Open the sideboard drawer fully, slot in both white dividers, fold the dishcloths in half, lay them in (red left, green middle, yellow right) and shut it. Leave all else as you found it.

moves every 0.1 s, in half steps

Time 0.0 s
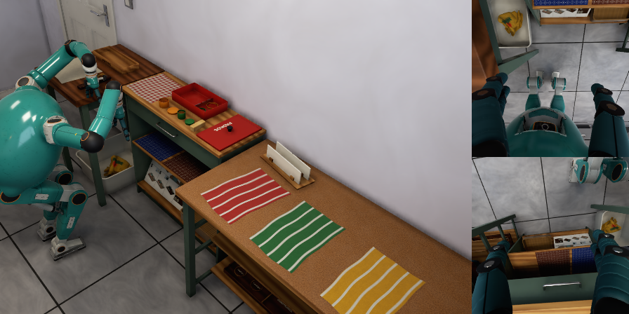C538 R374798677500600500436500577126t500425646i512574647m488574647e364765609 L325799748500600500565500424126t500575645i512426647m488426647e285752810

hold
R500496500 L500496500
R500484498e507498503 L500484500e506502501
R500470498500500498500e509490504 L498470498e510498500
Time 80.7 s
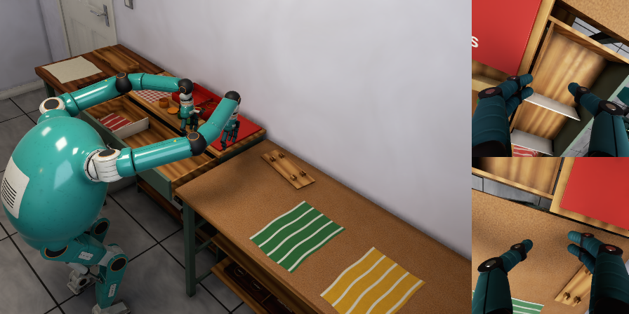C538 R506787645495600502542500591055t500463646i512535647m488535647e474742578 L461787666505600498458500409055t500537645i512465647m488465647e385736684

B494468478
B494471480
B494474481
B495477484
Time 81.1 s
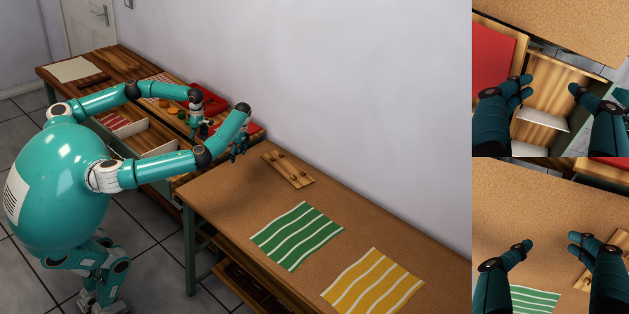C538 R516787624495600502547500588055t500463646i512535647m488535647e480742558 L472787647505600498453500412055t500537645i512465647m488465647e398736670

B496480486
B497484489
B498488492
B499492495
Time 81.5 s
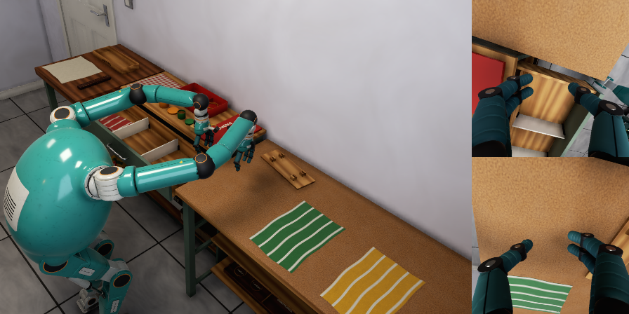C538 R520787612496600502550500587055t500463646i512535647m488535647e483742547 L478787636505600498450501413055t500537645i512465647m488465647e405736662

hold
B501498498
B503495497
B506490495
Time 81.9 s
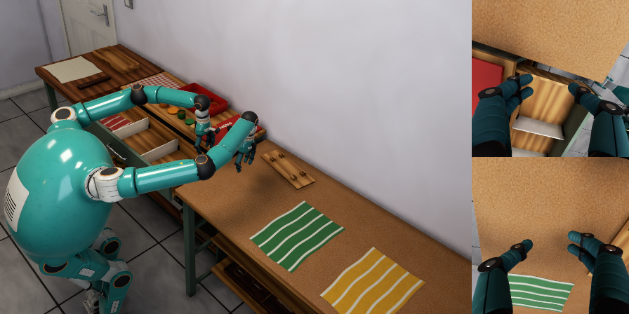C538 R522787609496600502551500586055t500463646i512535647m488535647e484742545 L480787634505600498449500414055t500537645i512465647m488465647e407736660

B509485492
B511481489
B514477488
B516473486
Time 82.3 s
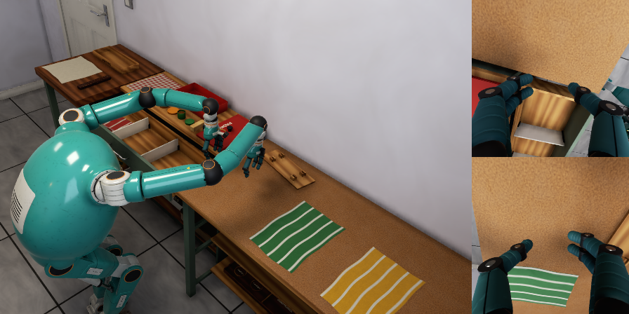C538 R532787600496600502553500585055t500463646i512535647m488535647e492742538 L490787627505600497447500415055t500537645i512465647m488465647e418736655

B518470484
B519467482
B521465482
B522463481
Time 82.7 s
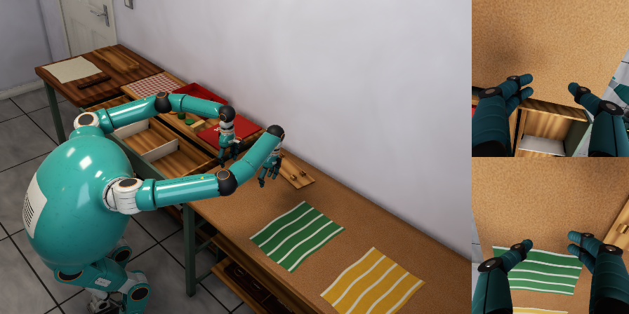C538 R546787587496600503557500582055t500463646i512535647m488535647e505742524 L506787615505600497443500418055t500537645i512465647m488465647e437736645

B522462480
B522462479
B522462479
B522462480
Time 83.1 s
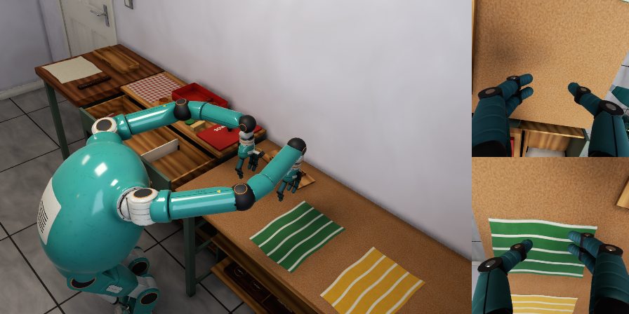C538 R567787565496600503563500578055t500463646i512535647m488535647e520742507 L528787595504600497437500422055t500537645i512465647m488465647e460736632

B522463481
B521465481
B519468482
B518470484
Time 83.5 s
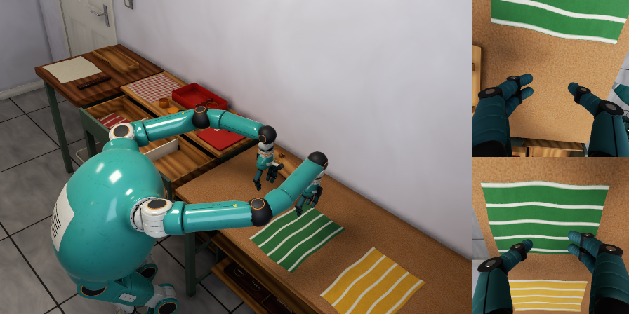C538 R583788545496600503567500574055t500463646i512535647m488535647e532742491 L546787578504600497433500426055t500537645i512465647m488465647e480736619

B516473486
B514477488
B511481490
B509486492
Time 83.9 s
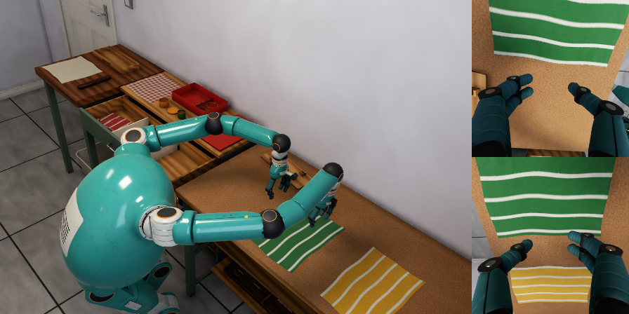C538 R593788532496600503570500572055t500463646i512535647m488535647e541742479 L558787566504600497430500428055t500537645i512465647m488465647e492736609

B506490494
B504494497
hold
hold
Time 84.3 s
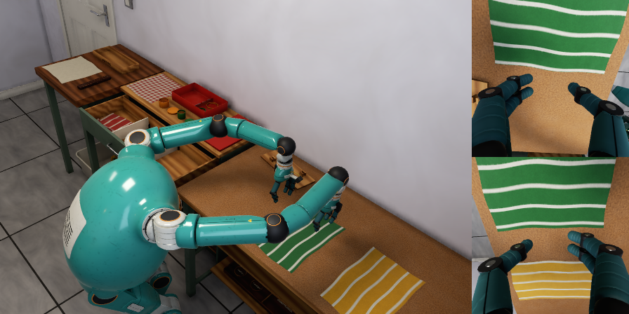C538 R596787528496600503570500571055t500463646i512535647m488535647e543742476 L561787563504600497430500429055t500537645i512465647m488465647e496736606

hold
hold
hold
R498518500 L504518497
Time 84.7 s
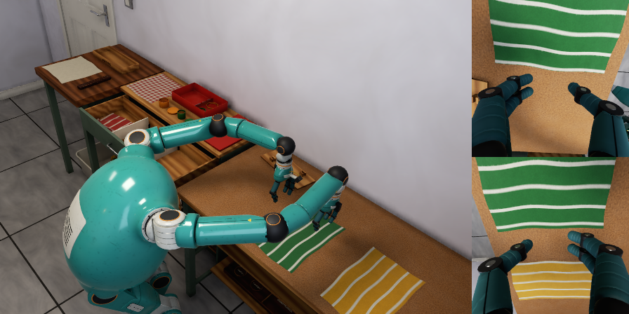C538 R596787528496600503570500571055t500463646i512535647m488535647e543742476 L561787563504600497430500429055t500537645i512465647m488465647e496736606

R496538503500502498500 L505536495502502502500
R495562503 L509560492
R495576505499502496500 L510574490502502502500
R493582506497504496500 L510580490502504502500
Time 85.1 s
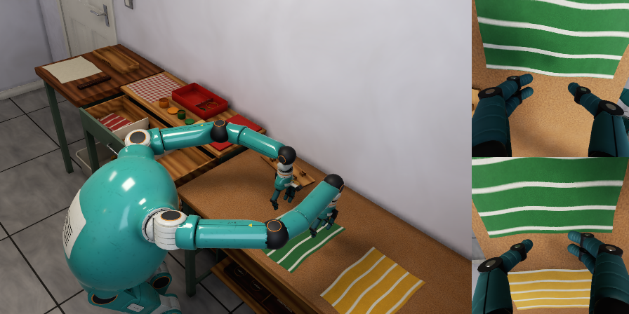C538 R594797529497600503571500570055t500463646i512535647m488535647e543748473 L562797562503600498429501430055t500537645i512465647m488465647e498743604

R493576506 L510576490502504502500
R495562503500502498500 L507562492
R498546500 L503546495
R500534500 L502532498500500500500
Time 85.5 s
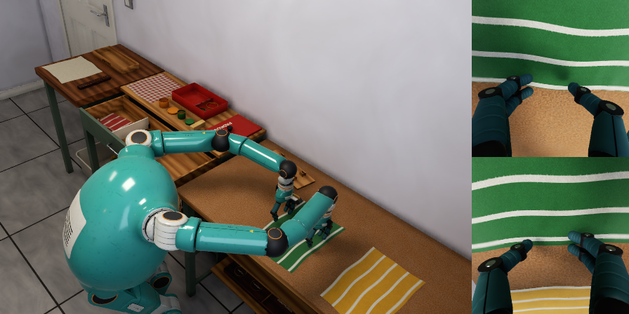C538 R593812530499600502573499569055t500463646i512535647m488536647e543754472 L563811560502600499427501431055t500537645i512465647m488465647e499750600

R500528500e500506500 L500528500e501508496
R500522500 L500522500
R500514500 L500514500
R500510500 L500508500
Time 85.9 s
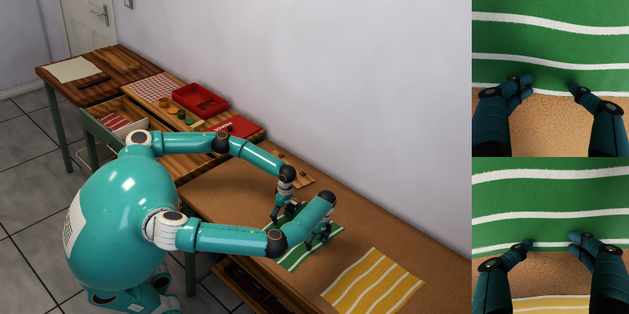C538 R593818530499600502573499569055t500463646i512535647m488536646e543756472 L564817560502600499427501431055t500537645i512465647m488464646e499752599

hold
hold
R498504498t500505500i500495500m500495500 L498504498t500495501i500505500m500505501
R495504495 L497504496
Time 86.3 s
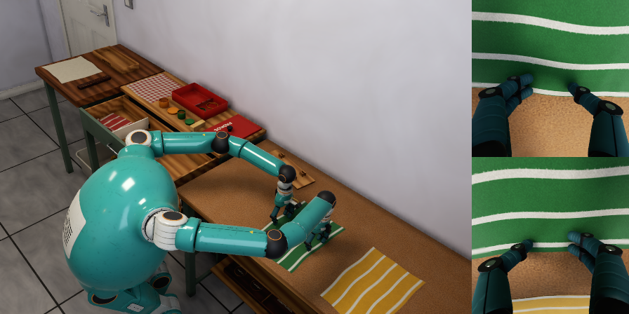C538 R593818530500600502573499569053t500464646i512533647m488535646e543756472 L563817560502600499427501431053t500535646i512466647m488464647e499752600

R495504495t500505500i500495500 L495504495t500495500i500505500m500505500
R495504495t500505500i500495500m500495500 L494504493t500494500i500505500m500505500
R495504495t500505500i500495500m500495500 L495504495t500494500i500505500m500505500
R495504495t500505500i500495500 L495504495i500506500m500505500
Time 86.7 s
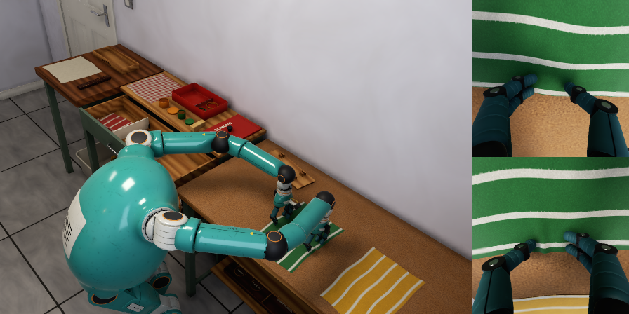C538 R592818529500600502573499569043t500469646i512528647m488531647e543756470 L562816559502600499427501431043t500530646i512472647m488467647e499752600

R495504495t500505500i500495500m500495500 L495504495t500494500i500506500m500505500
R495504495t500505500i500495500m500495500 L495504495t500494500i500506500m500505500
R495504495t500505500i500495500m500495500 L495504495t500494500i500506500m500506500
R495504495t500505500i500495500m500495500 L495504495t500494500i500506500
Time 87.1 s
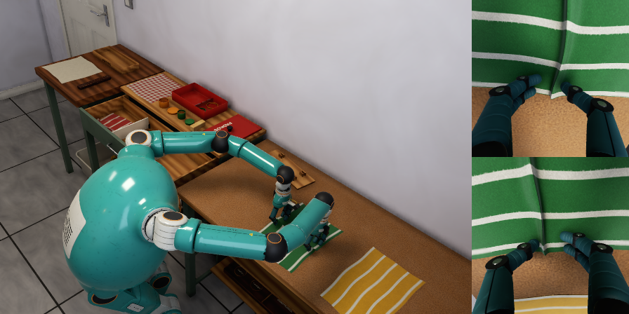C538 R591818528500600502573499569034t500474646i512522647m488528647e543756468 L561816558502600499427501431032t500524646i512479647m488470647e499752600

R495504495t500505500i500495500m500495500 L495504497t500494500i500506500m500506500
R495504495t500505500i500495500m500495500 L495504497t500494500i500506500m500506500
R495504495t500505500i500495500m500495500 L495506497t500494500i500506500m500506500
R495504495t500505500i500495500m500495500 L495506497t500493500i500506500m500506500
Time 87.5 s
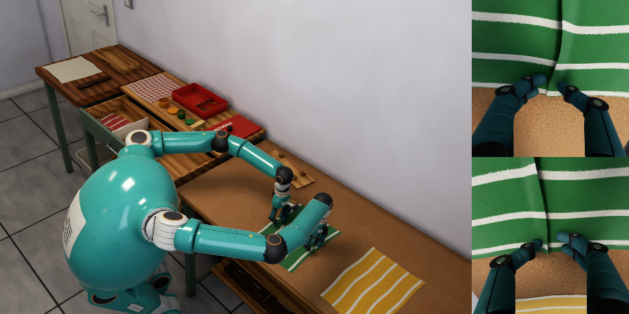C538 R590818527500600502573499569024t500480646i512517647m488525647e543756467 L560816557502600499427501431021t500518646i512486647m488474647e499752601

R497504495t500506500i500495500m500495500 L495506497t500493500i500506500m500506500
R497504495t500506500i500495500m500494500 L495506497t500493499i500506499m500506499
R495504495t500506500i500495500 L495506497t500493499i500506499m500506499
R495506495t500506500i500495500m500494500 L497506496t500493500i500506500m500506500
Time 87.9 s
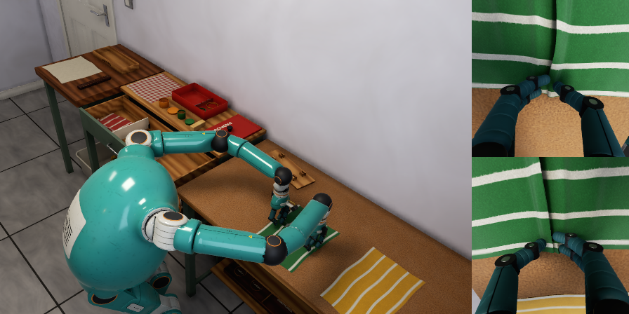C538 R589818526500600503573498569013t500486646i512511647m488521647e542756465 L559816555502600499427500431009t500512646i512492646m488479647e499752601

R495506495t500506500i500495500m500494500 L498504498t500494500m500505500
R495506495498500500500t500506500i500495500m500494500 L495504497t500499500i500505500m500505500
R495506495t500506499i500494499m500493499 Li500507499m500506499
R496506493t500507499i500494499m500498499 L498506498m500506500
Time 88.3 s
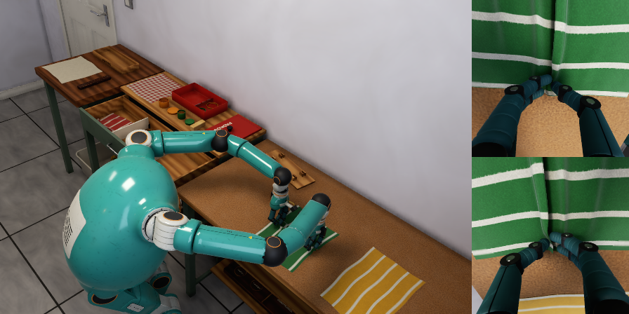C538 R588817525500600502573498569004t500491646i512506647m488518647e542755464 L559816555502600499428501431003t500510646i512495648m488483647e499751602

Rt500507499i500494500 Lm500506500
R499506496t500504500 Li500503499m500505500
Rt500506497i500495498m500495499 Lm500506500
R500506498t500511494i500490495m500490497 L498504498m500506500
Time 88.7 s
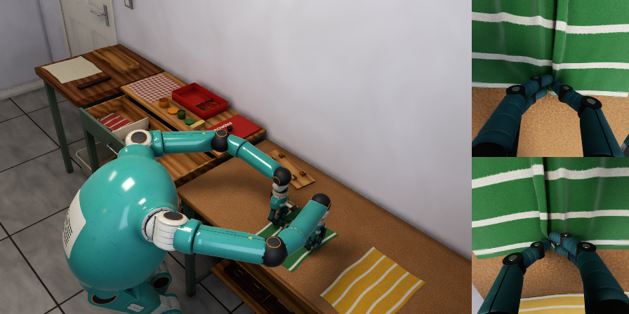C538 R588817525500600502573498569002t500493647i512506648m488517647e542755464 L559816555502600499428501431001t500510646i512496648m488488647e499751602

R499500496t500515492i500487494m500487497 L498498498m500506500
R499488496i500487494m500490497 L498488498m500507499
R500470498 L500470498m500507499
R500458500 L500458500m500507499
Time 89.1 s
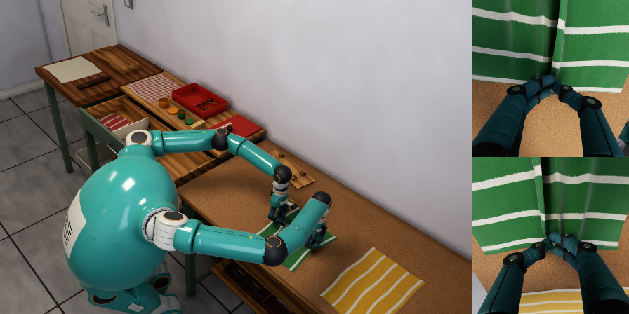C538 R588813525500600502573499569000t500495645i512506647m488509645e542754463 L558812555502600499427501431000t500510646i512498647m488495647e499750602

R498470500 L498470500
Lt500495498i500504498m500502499
R500500502 Lt500490496i500508497m500505497
Lt500485493i500511495m500509495
